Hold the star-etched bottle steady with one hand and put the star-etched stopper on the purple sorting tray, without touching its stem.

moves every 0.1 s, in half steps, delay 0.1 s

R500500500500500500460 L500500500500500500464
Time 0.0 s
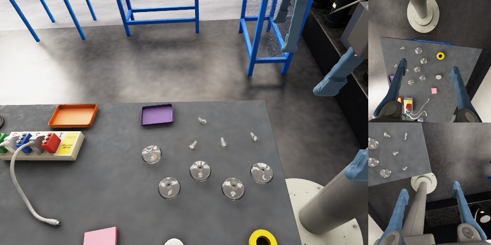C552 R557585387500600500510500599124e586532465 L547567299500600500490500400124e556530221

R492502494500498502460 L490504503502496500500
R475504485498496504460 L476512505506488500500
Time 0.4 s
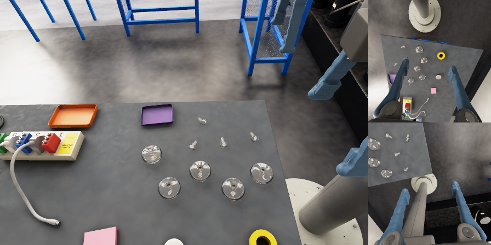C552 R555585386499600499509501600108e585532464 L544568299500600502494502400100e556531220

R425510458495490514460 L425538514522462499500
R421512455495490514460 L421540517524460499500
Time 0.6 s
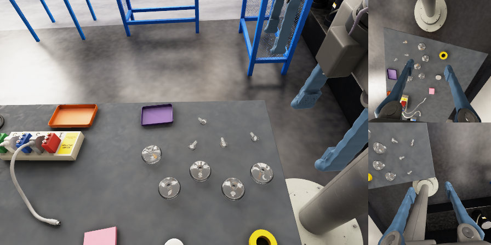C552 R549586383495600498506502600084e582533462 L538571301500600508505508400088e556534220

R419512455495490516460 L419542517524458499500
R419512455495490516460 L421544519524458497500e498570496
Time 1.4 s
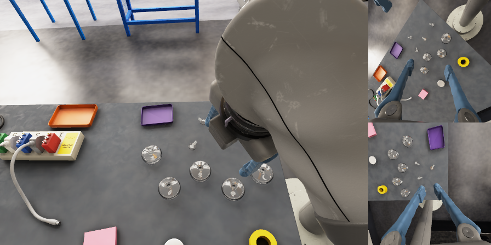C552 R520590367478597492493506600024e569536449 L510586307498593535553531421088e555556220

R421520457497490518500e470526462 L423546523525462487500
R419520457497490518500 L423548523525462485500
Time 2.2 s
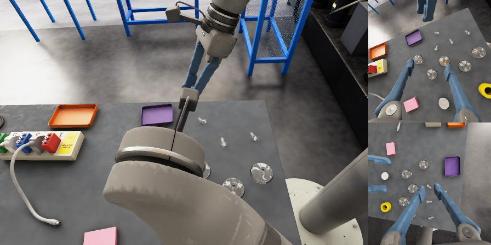C552 R493598351461591486479506598024e559543434 L484604315497580560587532463088e553575230

R426536460497490518500 L434554532525466477500
R428540460499490518500 L436556532525468477500
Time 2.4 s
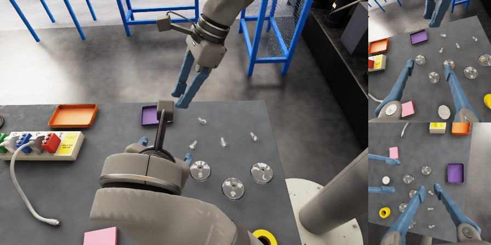C552 R486601348457589485476505597024e557546430 L478608317496576565593527474088e552579234

R430546462499492518500e486528459 L442560533527470474500
R432550464499492518500e486530461 L446562537526470472500
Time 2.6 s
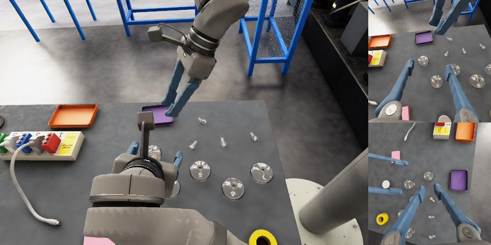C552 R480605344453587483473504596024e555549427 L473613320496571571597521485088e551582239

R440552471499492518500e490528467 L456562539524472473500
R453554479499492516500e492522474 L466558536521476477500
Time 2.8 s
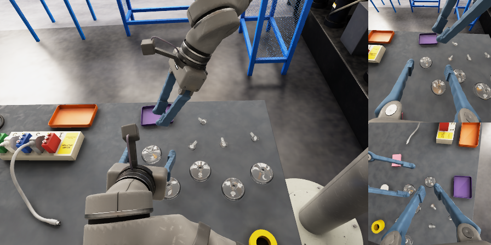C552 R473609341449584482470503595024e554551422 L468619323495565576599513495088e550585245

R467546486499494514500e495516484 L478546531517482481500
R479536489501496510500e497516490 L487536523513486487500
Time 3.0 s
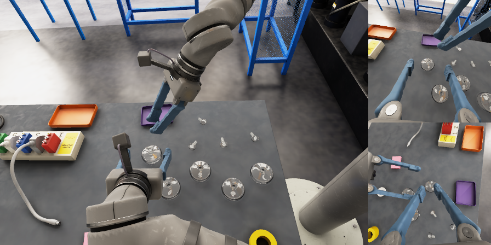C552 R469614339446582481468501595024e553553420 L465624326495561579600505502088e549587250

R490524495500498506500 L495522516508492492500
hold
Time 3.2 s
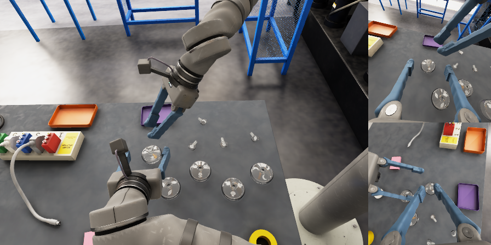C552 R468617338444581480467500594024e553554419 L464627328494558581600501506088e549588254

R498504500
hold
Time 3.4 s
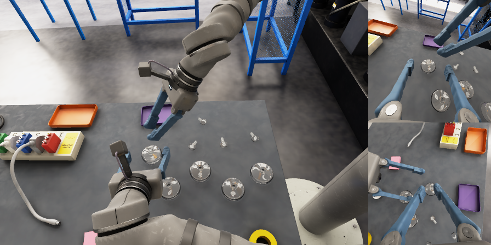C552 R467618338443580480467500594024e553556418 L464628328494557582600500507088e549589255

hold
R498508500 L499516510
R494520498 L497534520
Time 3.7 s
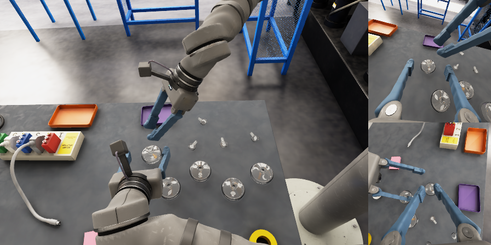C552 R467618338443580480467500594024e553556418 L464628328494557582600500507088e549589255

R490532495 L498552532
R488542495 L496558534
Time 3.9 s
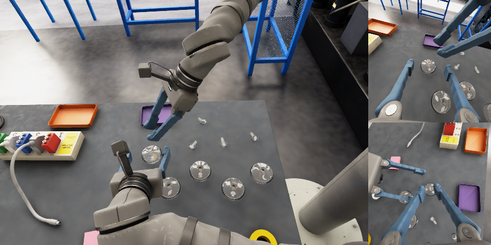C552 R467619338443580480467500594024e553556418 L464630330494557582600500507088e549590256

R488546493 L498556534
R486550495 L498548528
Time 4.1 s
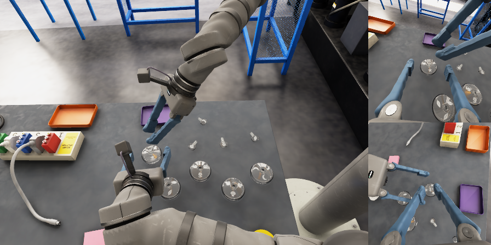C552 R466623337444580480467500594024e553558416 L464635333494557582600500507088e548590260

R486546495 L497534520
R488542495 L499522512500498500464
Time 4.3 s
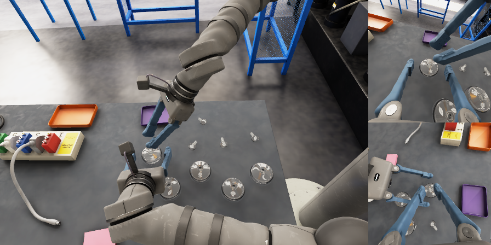C552 R465627337444580480467500594024e553561415 L464640335494557582600500507088e548590264

R490532497 L498510506
R494524498
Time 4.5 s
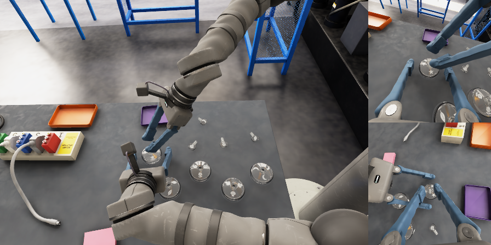C552 R463631336444580480467500594024e553563413 L463642337494557582600500507088e548590266

R496516498
R496510498
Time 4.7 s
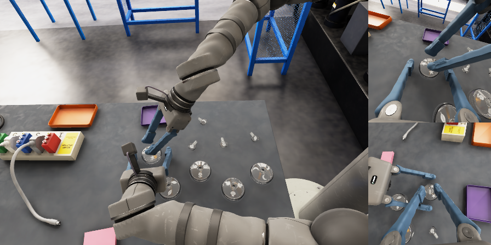C552 R463633336444580480467500594024e553565412 L463643337494557582600500508088e548590266

R498506498
hold
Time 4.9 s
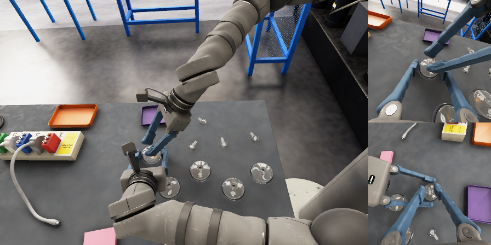C552 R462634336443580480467500594024e553565411 L463643337494557582600500508059e548591266

hold
R500500500500498500476
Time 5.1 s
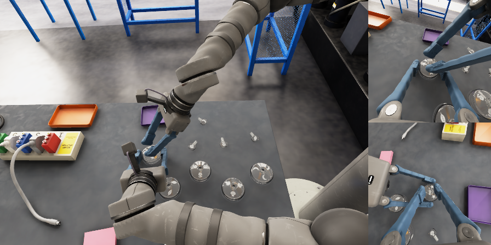C552 R462635336443580480467500594024e553566411 L463643337494557582600500508058e548591266

L500500500500500500490
hold
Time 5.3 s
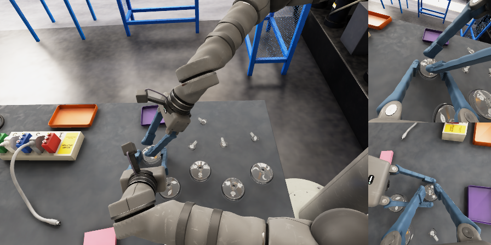C552 R462635336444580480466500594024e553566411 L463643337494557582600500508058e548591266

hold
hold
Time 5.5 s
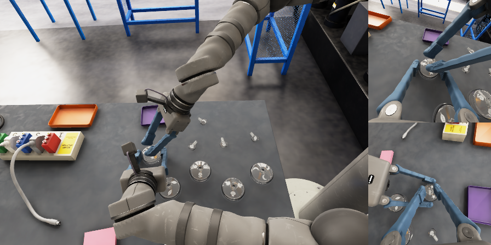C552 R462635336444580480466500594013e553566411 L463643337494557582600500508058e548591266

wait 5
R500496500 L500502500
R500492500 L500504500
R500486500
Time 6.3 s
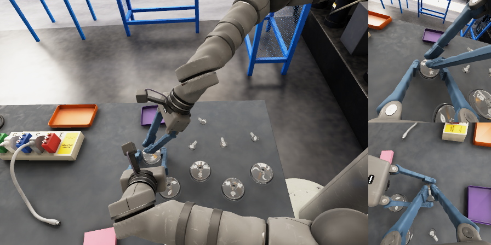C552 R462635336444580480466500594004e553566411 L463643337494557582600500508058e548591266

R500478500
R500472500
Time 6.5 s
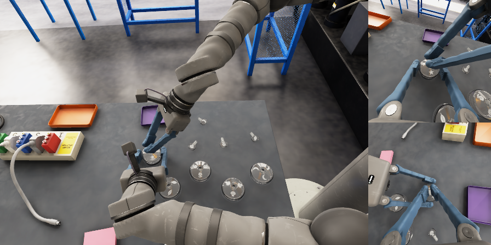C552 R462634336444580480466500594004e553565411 L463643337494557582600500508058e548590267

R500474500 L500502500
R500474500
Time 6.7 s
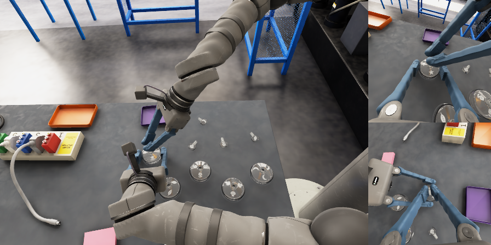C552 R462632336443580480466500594004e552564412 L463643337494557582600500508058e548590267

R502476500
R500484500
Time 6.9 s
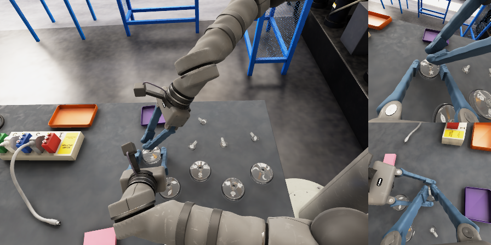C552 R462629336444580480466500594004e552562412 L463643337494557582600500508058e548590267

hold
hold
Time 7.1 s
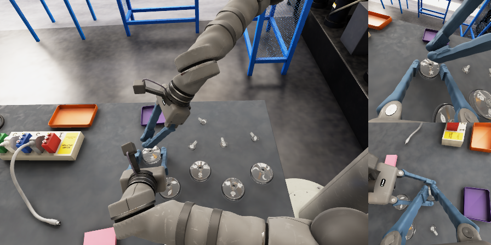C552 R462627336444580480466500594004e552561412 L463643337494557582600500508058e548590267

hold
R500498506494506496500
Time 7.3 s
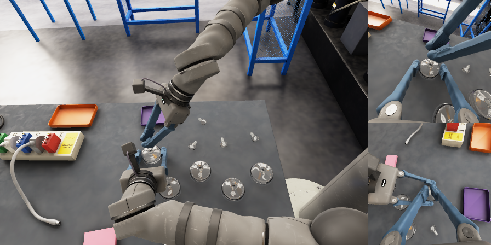C552 R462627336444580480466500594004e552561412 L463643337494557582600500508058e548590267

R501496512488514493500
R501494522481522487500
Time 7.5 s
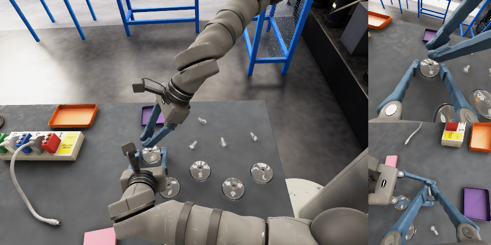C552 R462627336444580479468502595004e552561413 L463643337494557582600500508058e548590267

R504494526477528485500
R504494530475532481500
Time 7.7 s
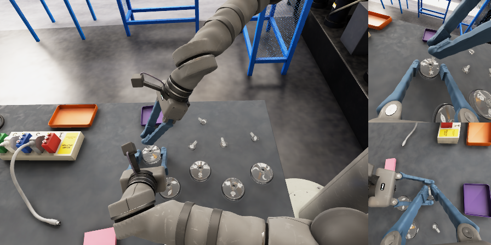C552 R463626338446581478475509596004e553561414 L463643337494557582600500508058e548590267

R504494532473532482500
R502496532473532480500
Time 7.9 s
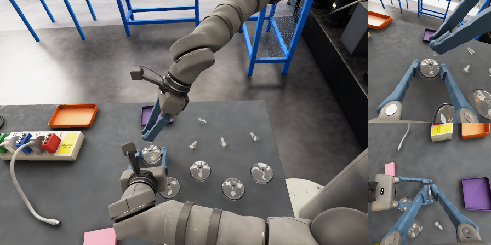C552 R463626341448582477485517597004e553562416 L463643337494557582600500508058e548590267

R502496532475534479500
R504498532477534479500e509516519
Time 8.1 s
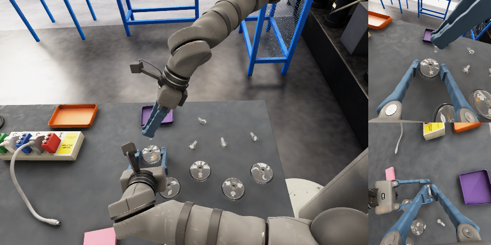C552 R463625344451583475496526596004e554563418 L463643337494557582600500508058e548590267

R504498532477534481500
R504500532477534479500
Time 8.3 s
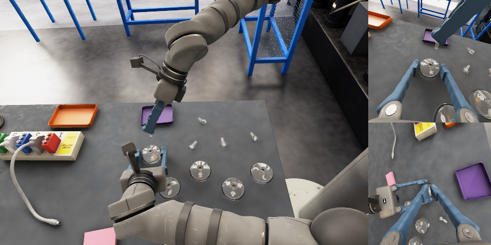C552 R464625347453585474508533594004e555564420 L463643337494557582600500508058e548590267

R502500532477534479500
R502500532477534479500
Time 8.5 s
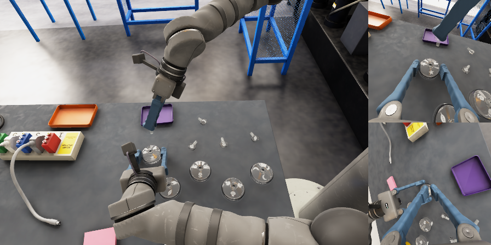C552 R464625350456586473520539590004e555565422 L463643337494557582600500508058e548590267

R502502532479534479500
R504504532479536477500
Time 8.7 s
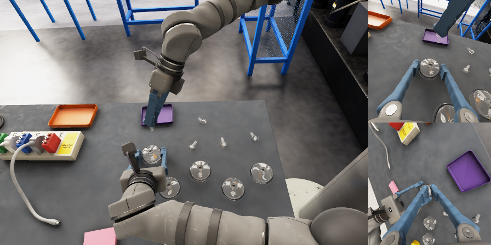C552 R464625352458586471532543584004e556566423 L463643337494557582600500508058e548590267

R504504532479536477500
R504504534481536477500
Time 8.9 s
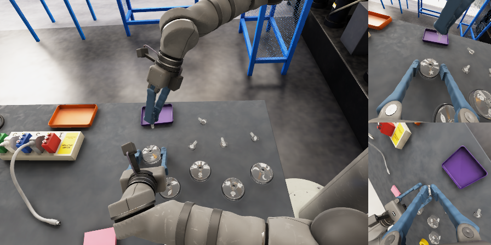C552 R464625355461587470544546577004e557567424 L463643337494557582600500508058e548590267

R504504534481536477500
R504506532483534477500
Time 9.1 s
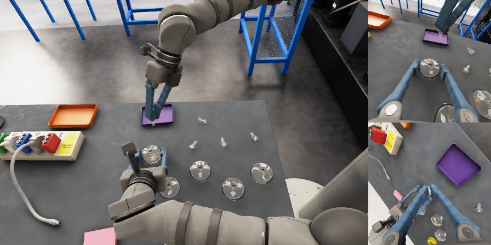C552 R465626358464588469555547569004e557567425 L463643337494557582600500508058e548590267

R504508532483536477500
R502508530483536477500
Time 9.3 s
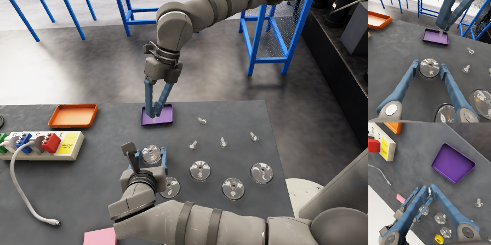C552 R465626361467589468565546560004e557568426 L463643337494557582600500508058e548590267

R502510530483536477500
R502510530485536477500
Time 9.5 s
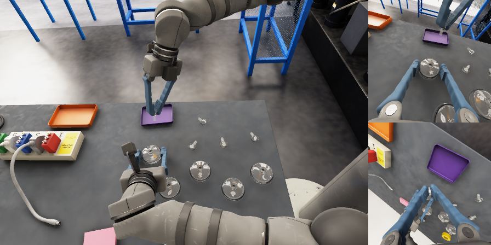C552 R465627364469589467575544550004e558568427 L463643337494557582600500508058e548590267

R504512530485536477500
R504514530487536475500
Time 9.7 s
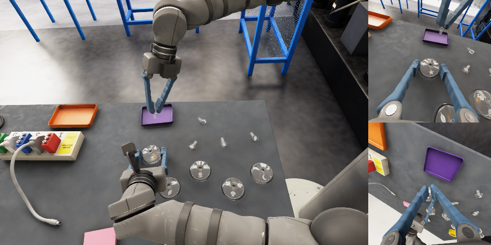C552 R465628366472590465583541539004e558568427 L463643337494557582600500508058e548590267

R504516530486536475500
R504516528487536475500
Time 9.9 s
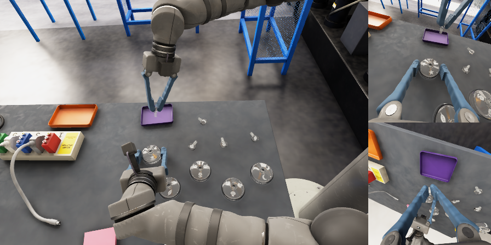C552 R466629369475590464589535527004e558569427 L463643337494557582600500508058e548590267

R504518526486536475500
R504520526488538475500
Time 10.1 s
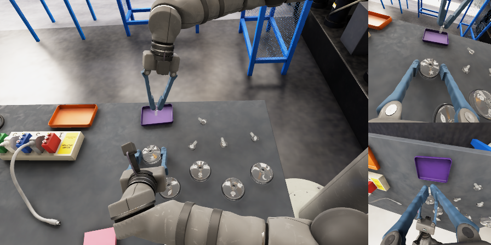C552 R466631371478590463594529516004e558569426 L463643337494557582600500508058e548590267

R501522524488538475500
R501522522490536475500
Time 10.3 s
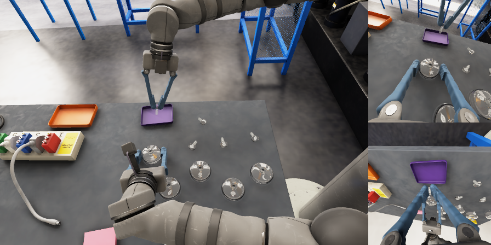C552 R466632374481591462597522504004e558570426 L463643337494557582600500508058e548590267

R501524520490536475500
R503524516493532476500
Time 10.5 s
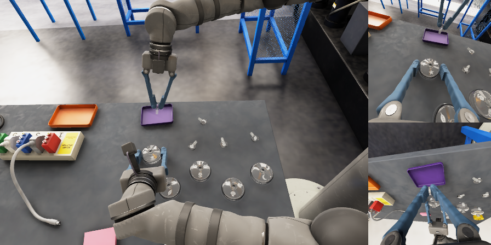C552 R467634376484591461599514492004e557570424 L463643337494557582600500508058e548590267

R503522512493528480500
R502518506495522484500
